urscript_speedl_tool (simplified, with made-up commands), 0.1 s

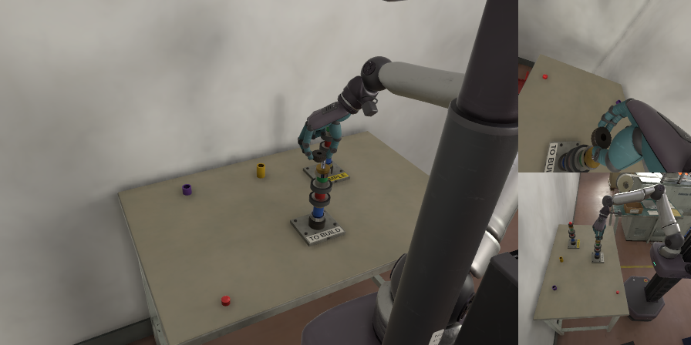R 157 578 922, 0 100 0, -100 0 5, 30, tips 16 24 124, 24 69 125, 6 70 125, -10 42 56, -22 42 51. Camera 1605, 1 57 82, 100 -1 0

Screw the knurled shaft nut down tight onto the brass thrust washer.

speedl(in_tool([-0.038, -0.026, 0.010, 0.02, 0.01, -0.14]), a=5)
rq_move(214)
set_thumb([0.000, 0.000, 0.000])
set_index([0.000, 0.000, 0.000])
set_middle([0.000, 0.000, 0.000])
set_ring([0.000, 0.000, 0.000])
set_little([0.000, 0.000, 0.000])
